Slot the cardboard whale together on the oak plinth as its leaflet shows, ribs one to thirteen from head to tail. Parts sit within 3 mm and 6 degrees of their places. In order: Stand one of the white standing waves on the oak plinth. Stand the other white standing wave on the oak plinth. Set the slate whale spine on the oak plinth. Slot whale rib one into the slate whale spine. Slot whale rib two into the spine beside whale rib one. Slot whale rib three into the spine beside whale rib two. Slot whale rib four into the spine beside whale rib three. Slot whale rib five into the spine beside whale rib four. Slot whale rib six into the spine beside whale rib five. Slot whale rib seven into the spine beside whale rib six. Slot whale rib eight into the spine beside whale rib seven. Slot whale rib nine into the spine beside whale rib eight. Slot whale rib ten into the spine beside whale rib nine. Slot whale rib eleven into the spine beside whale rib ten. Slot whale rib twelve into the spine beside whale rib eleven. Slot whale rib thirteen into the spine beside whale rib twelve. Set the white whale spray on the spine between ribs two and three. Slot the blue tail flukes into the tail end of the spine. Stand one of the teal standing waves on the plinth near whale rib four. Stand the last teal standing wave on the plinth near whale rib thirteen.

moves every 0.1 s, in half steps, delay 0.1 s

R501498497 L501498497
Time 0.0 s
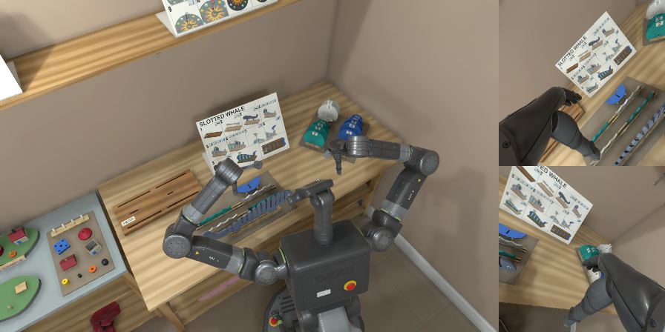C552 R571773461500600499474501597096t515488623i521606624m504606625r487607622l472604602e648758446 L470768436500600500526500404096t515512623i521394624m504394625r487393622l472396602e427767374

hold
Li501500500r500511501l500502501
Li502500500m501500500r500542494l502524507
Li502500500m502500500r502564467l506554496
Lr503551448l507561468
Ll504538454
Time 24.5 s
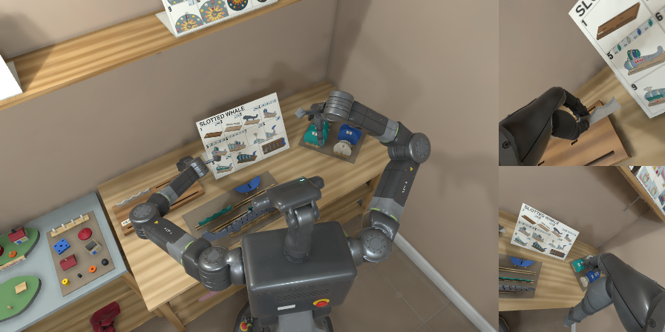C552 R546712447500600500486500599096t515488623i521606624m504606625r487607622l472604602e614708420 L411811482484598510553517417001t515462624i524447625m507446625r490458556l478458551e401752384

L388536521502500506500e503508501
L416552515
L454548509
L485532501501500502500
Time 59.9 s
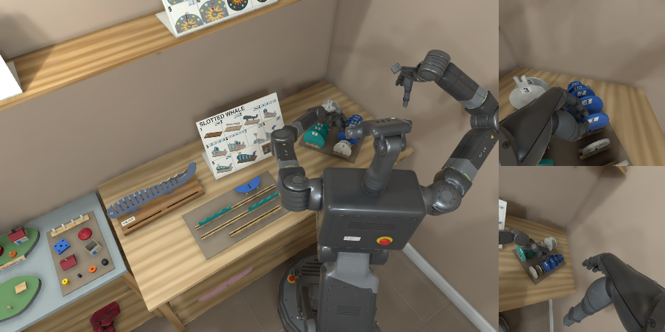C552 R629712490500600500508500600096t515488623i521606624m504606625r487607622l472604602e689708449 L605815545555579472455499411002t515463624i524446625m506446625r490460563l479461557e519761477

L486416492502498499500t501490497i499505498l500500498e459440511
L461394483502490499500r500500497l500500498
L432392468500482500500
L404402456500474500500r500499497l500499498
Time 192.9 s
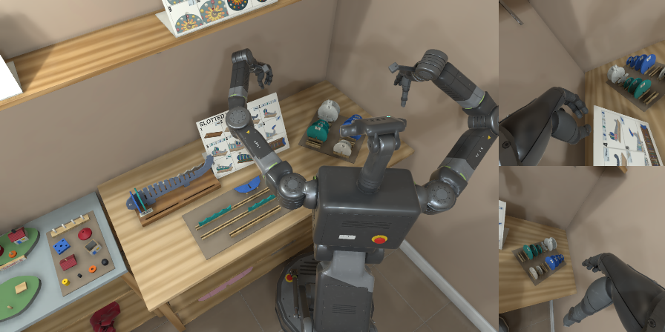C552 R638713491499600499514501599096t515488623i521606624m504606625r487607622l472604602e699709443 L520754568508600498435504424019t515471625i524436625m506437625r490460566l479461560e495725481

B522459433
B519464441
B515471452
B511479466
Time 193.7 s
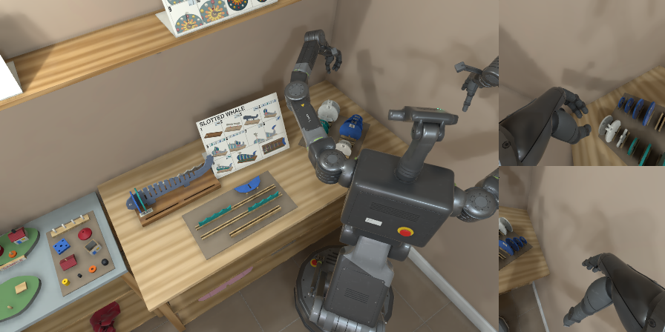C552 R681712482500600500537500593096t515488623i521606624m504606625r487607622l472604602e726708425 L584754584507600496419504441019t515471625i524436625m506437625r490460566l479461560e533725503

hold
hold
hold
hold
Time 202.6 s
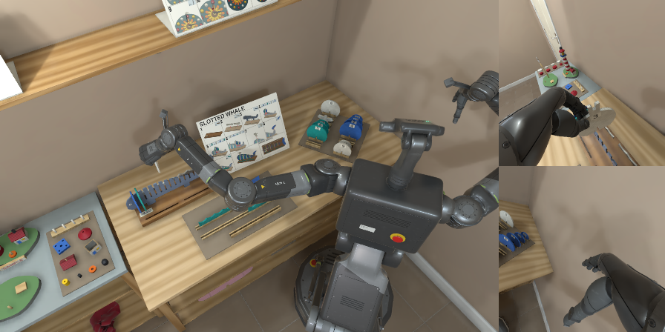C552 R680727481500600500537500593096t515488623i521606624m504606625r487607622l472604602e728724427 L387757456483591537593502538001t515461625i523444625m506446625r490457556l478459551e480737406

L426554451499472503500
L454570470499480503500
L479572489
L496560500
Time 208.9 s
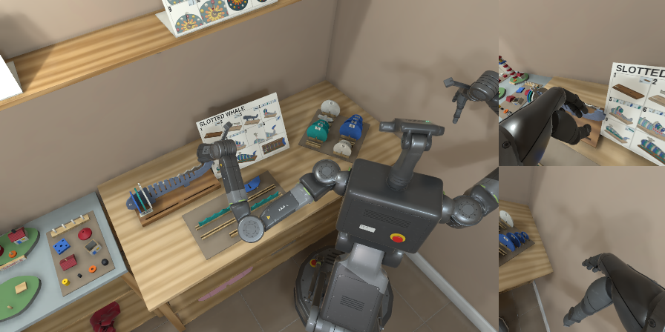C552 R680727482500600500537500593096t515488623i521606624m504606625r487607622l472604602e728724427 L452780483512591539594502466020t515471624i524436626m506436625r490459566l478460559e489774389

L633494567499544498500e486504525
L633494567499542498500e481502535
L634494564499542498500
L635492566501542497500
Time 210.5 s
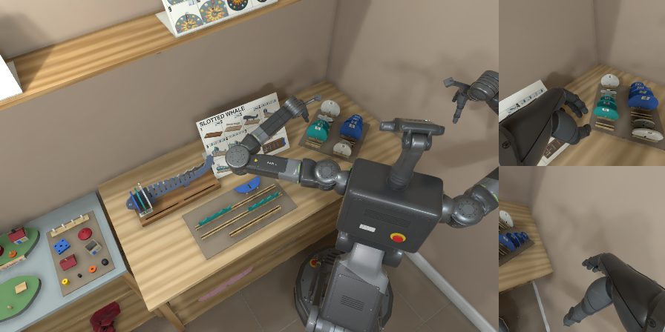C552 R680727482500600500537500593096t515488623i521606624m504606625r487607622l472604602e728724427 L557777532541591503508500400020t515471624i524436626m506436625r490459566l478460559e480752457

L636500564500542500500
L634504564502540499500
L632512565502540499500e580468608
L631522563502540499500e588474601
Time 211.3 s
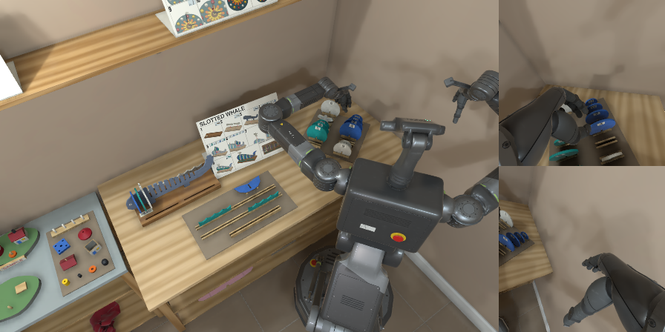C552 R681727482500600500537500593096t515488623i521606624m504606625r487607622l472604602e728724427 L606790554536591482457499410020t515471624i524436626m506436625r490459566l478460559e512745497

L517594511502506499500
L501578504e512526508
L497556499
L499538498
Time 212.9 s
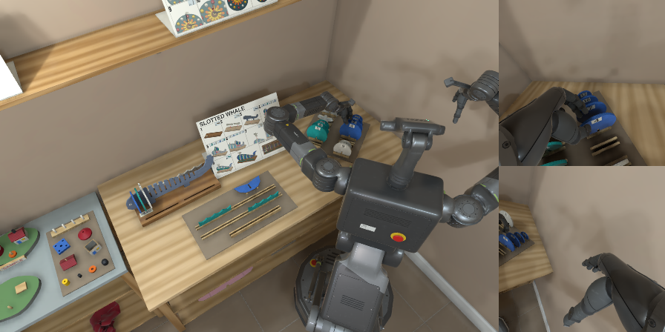C552 R680727482500600500537500593096t515488623i521606624m504606625r487607622l472604602e728724427 L608809555536591482454500411020t515471624i524436626m506436625r490459566l478460559e515752499

L502516499t500496500i500505500m500504500
L502530499t500495500i500506500m500505500
L501532497i500506500m500505500
L499520498t500496500i500506500m500505500
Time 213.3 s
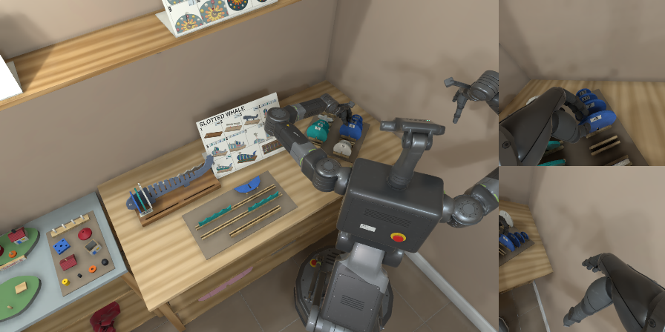C552 R680727482500600500537500593096t515488623i521606624m504606625r487607622l472604602e728724427 L608814555536591481454500411011t515466624i524441626m506440625r490459566l478460559e516754499

L499510498t500496500i500506500m500505500
Lt500496500i500506500m500505500
Lt500496500i500505499m500505500
Lt500499500i499503499m500501500
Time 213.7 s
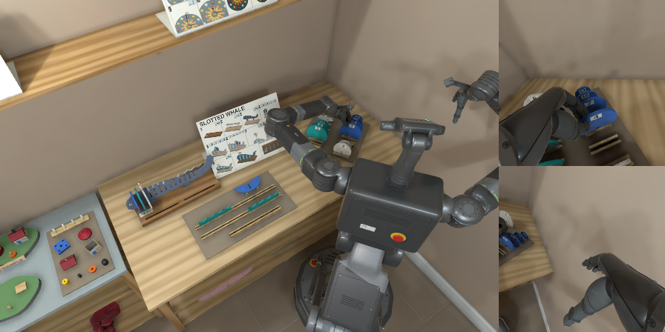C552 R680727482500600500537500593096t515488623i521606624m504606625r487607622l472604602e728724427 L608815555536591482454500411003t515464625i524446626m506446626r490459566l478460559e516754499

Lt500493497i499504498m500502498r500500499
Lt501487495i498506497m500504497r500500497l500500498
Lt501484494i498508497m499506497l501500497
L501496497r500500497
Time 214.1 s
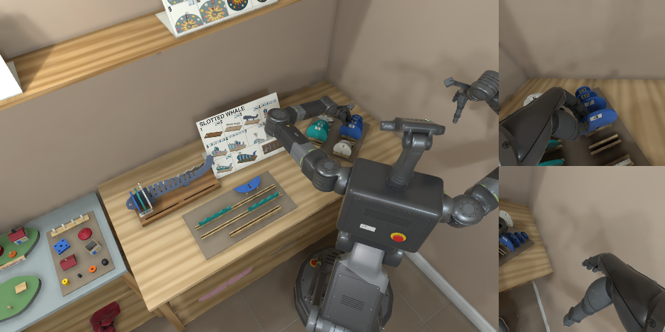C552 R680727482500600500537500593096t515488623i521606624m504606625r487607622l472604602e728724427 L608815555536591481454500411002t515463624i524447626m506446625r490459564l478460557e516754499

L501486497t501486495r500500497l501499498
L501472497r500500497l500500498
L497442497t502486495r500500497l500500498
L493414494500498500500e486466492
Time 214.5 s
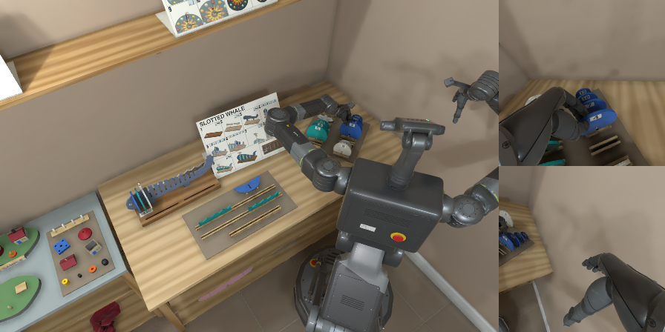C552 R680727482500600500537500593096t515488623i521606624m504606625r487607622l472604602e728724427 L608812555536591482454500411001t515463624i524447626m506446625r490459561l479460555e516754499

L479386489500494500500m500505497r500499497l500499498e471454481
L462372480500488500500e461456472
L437374469500480500500e439462453
L417390457500474500500r500499498l500499498e428472440
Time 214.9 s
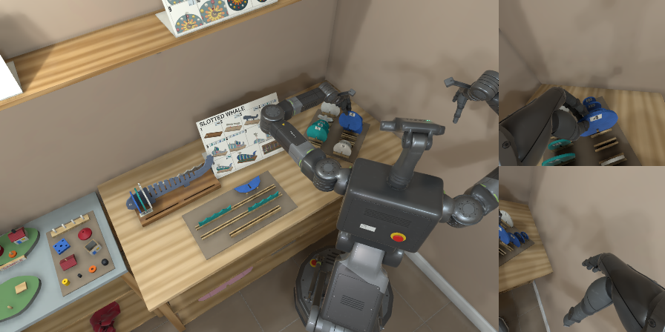C552 R680727482500600500537500593096t515488623i521606624m504606625r487607622l472604602e728724427 L601787552538591485462500408001t515463624i524447626m506446625r490459558l479459553e507744493

L394412448500468500500e419486422
L383428442500464500500
L376448438498460501500
L373462437498458501500
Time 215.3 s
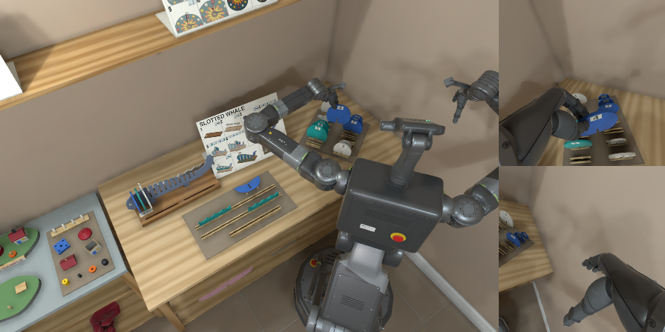C552 R680727482500600500537500593096t515488623i521606624m504606625r487607622l472604602e728724427 L579773542541591495485501401001t515463624i524447626m506446625r490458556l478458551e491744477

L369476437500456500500
L368484435500458500500
L368488435498458501500
L365490434499456503500e466558389
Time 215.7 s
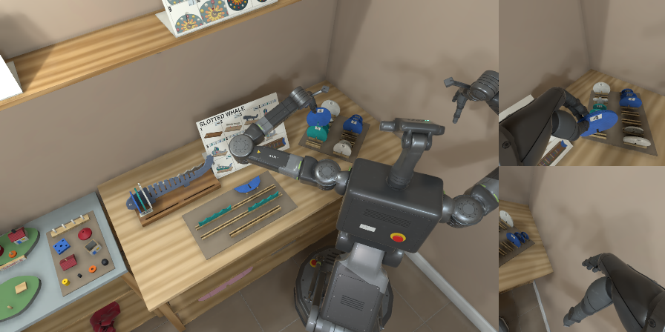C552 R680727482500600500537500593096t515488623i521606624m504606625r487607622l472604602e728724427 L557769532541591506511501401001t515463624i524447626m506446625r490458556l478458551e482751460

L368494435499456503500e475562392
L368494435499456503500e485560394
L371494436498458501500e496554401
L369492437498456501500e502552405
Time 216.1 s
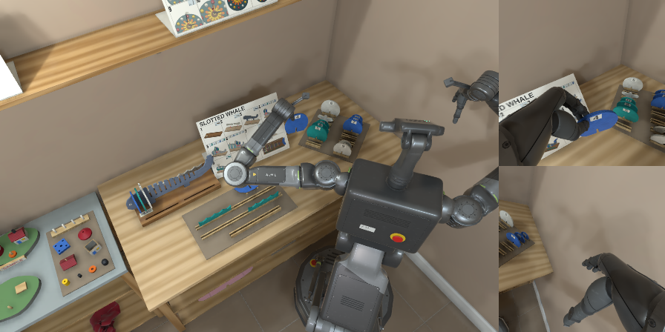C552 R680727482500600500537500593096t515488623i521606624m504606625r487607622l472604602e727724427 L530768519537591517540501408001t515463624i524447626m506446625r490458556l478458551e477762439

L369492437501456502500e510544408
L369494437499456503500e513536416
L369492437499456503500e515530428
L369494439499456503500e517526438
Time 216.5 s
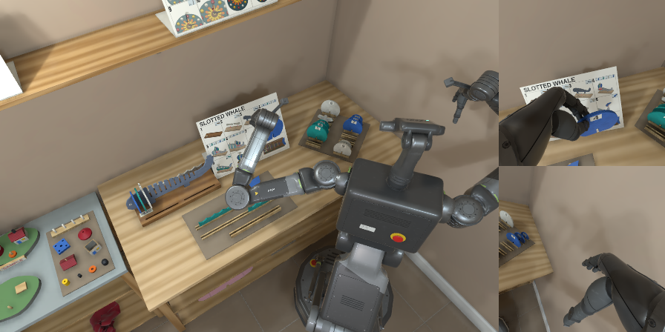C552 R680727482500600500537500593096t515488623i521606624m504606625r487607622l472604602e728724427 L501767506530591529567502426001t515463624i524447626m506446625r490458556l478458551e479773417

L367492439499456503500
L369492439498456501500
L369492437498456501500
L371492438499456503500e512504463
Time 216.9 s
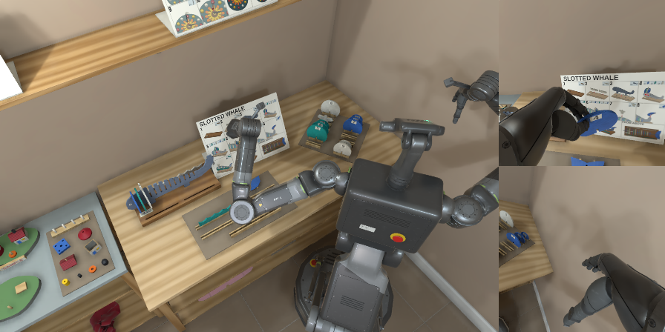C552 R680727482500600500537500593096t515488623i521606624m504606625r487607622l472604602e728724427 L474766494520591536586501449001t515463624i524447626m506446625r490458556l478458551e482775406

L369492439499456503500
L370492441499456503500
L370492441499456503500
L373490442501456504500
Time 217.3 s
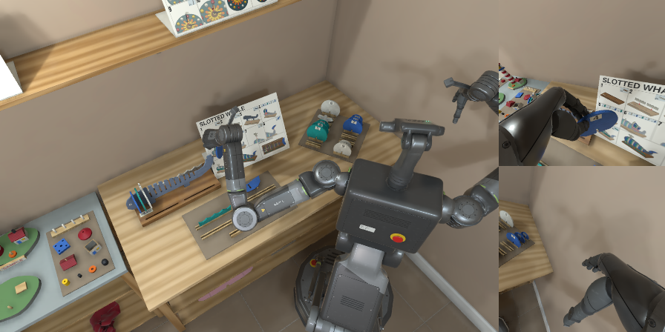C552 R680727482500600500537500593096t515488623i521606624m504606625r487607622l472604602e728724427 L448765482509591540597501476001t515463624i524447626m506446625r490458556l478458551e483774401

L370490441501456502500
L373490442499456503500e491476505
L371492443499456503500e488472513
L372492444499456503500e486472520
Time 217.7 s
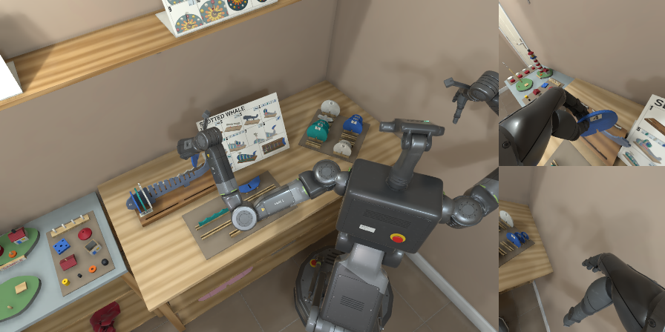C552 R680727481500600500537500593096t515488623i521606624m504606625r487607622l472604602e728724427 L425763471498591541600501502001t515463624i524447626m506446625r490458556l478458551e483771400

L371492443499454503500
L371492443500454504500
L369494443500454504500
L372498444498456505500
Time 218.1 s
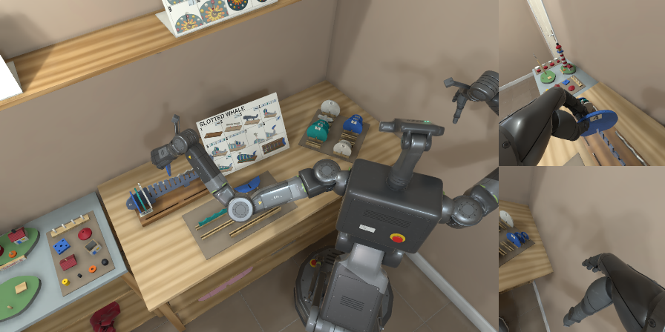C552 R680727482500600500537500593096t515488623i521606624m504606625r487607622l472604602e728724427 L398763459486591538595501532001t515463624i524447626m506446625r490458556l478458551e480764405

L392516454497462503500
L419534467499472503500
L454550481499482503500
L483556494
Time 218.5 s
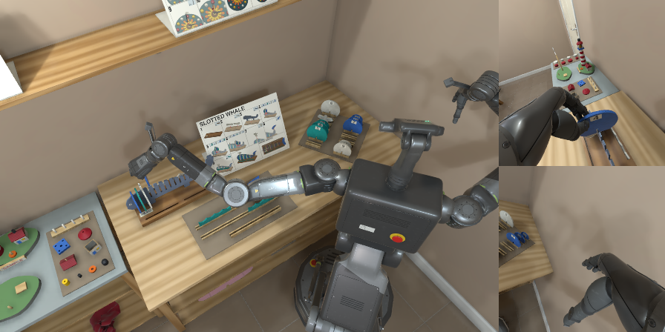C552 R680727482500600500537500593096t515488623i521606624m504606625r487607622l472604602e728724427 L378768450478591534585501552001t515463624i524447626m506446625r490458556l478458551e476756415

L500546500
L503530503
L503514503
hold
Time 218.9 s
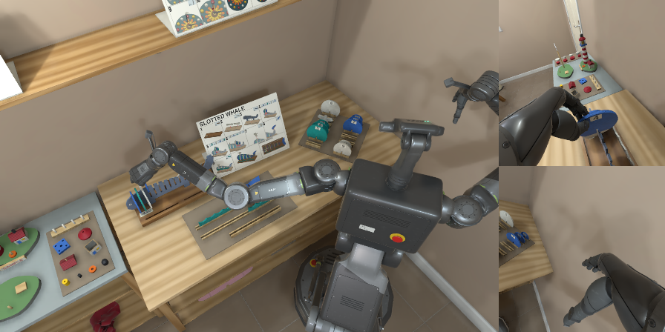C552 R680727481500600500537500593096t515488623i521606624m504606625r487607622l472604602e728724427 L377777450476591533584503554001t515463624i524447626m506446625r490458556l478458551e477761415

Lt503487496i498509497r499499499
hold
hold
hold
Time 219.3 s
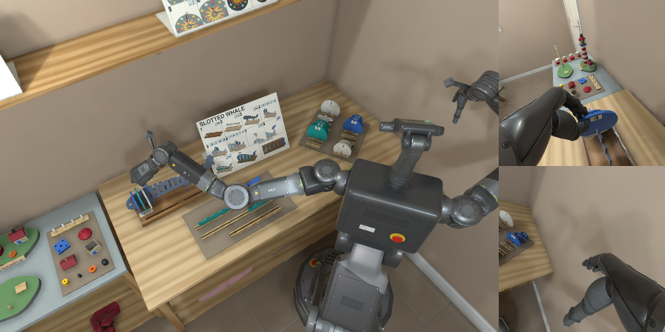C552 R680727482500600500537500593096t515488623i521606624m504606625r487607622l472604602e728724427 L377777450476591533584503554001t515463624i524447626m506446625r490457556l478458551e477761415

hold
L505496502
L506496504
hold
L503496501
hold
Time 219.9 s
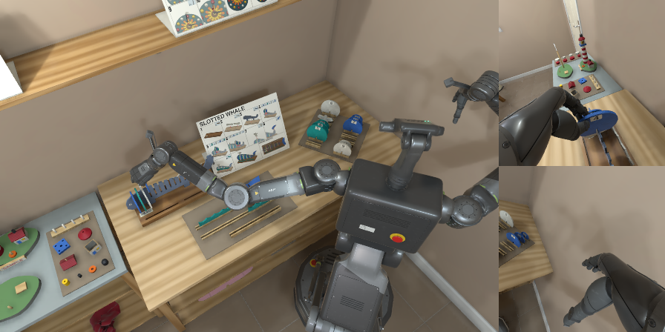C552 R680727482500600500537500593096t515488623i521606624m504606625r487607622l472604602e728724427 L377777450476591533584503554001t515463624i524447626m506446625r490457556l478458551e477761415

hold
L503502501505494502500
L503508501508488503500
L502518499506488504500
L503526501
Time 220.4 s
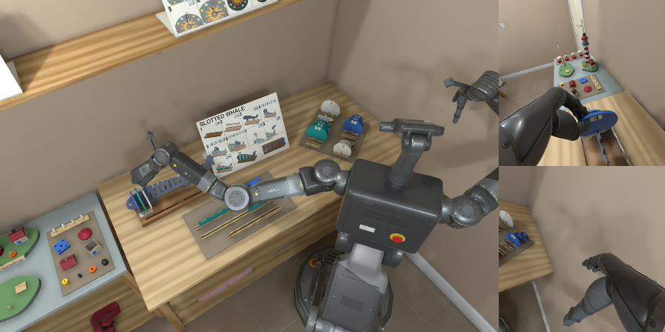C552 R680727482500600500537500593096t515488623i521606624m504606625r487607622l472604602e728724427 L377778450473590534581502558001t515463624i524447626m506446625r490457556l478458551e477763415

L503536501
L504542500
L504546500
L504548500
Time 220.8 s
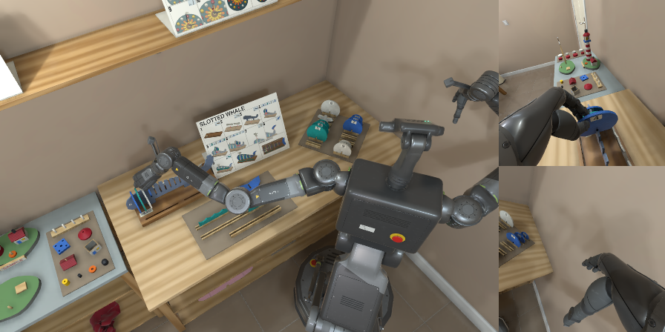C552 R680727482500600500537500593096t515488623i521606624m504606625r487607622l472604602e728724427 L377787450472590534581503559001t515463624i524447626m506446625r490457556l478458551e478768413

L504550500
L503548501t502486495i498509496m500505498
L503548501
L502546499502500499500
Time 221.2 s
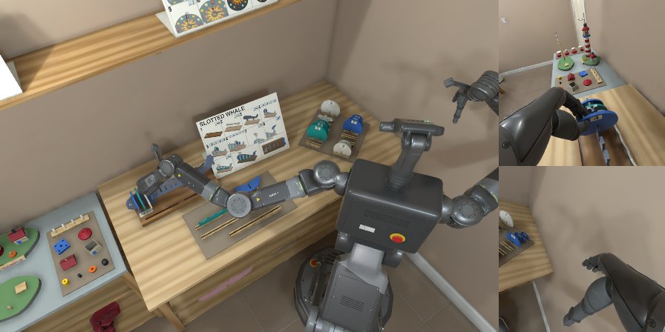C552 R680727482500600500537500593096t515488623i521606624m504606625r487607622l472604602e728724427 L377797450472590534581503559001t515463624i525448626m506446625r490457556l478458551e480773413

L504536499
L504522500
hold
hold
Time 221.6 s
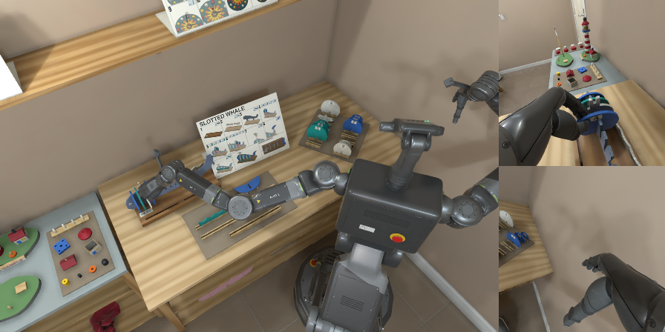C552 R680727482500600500537500593096t515488623i521606624m504606625r487607622l472604602e728724427 L377803450472590535580502559001t515463624i525447626m506445625r490457556l478458551e480776412

hold
L503494501t501493498i498505498m500503499
L503490503t500501500i500501500m500501500
L505482502i500499500m500499500
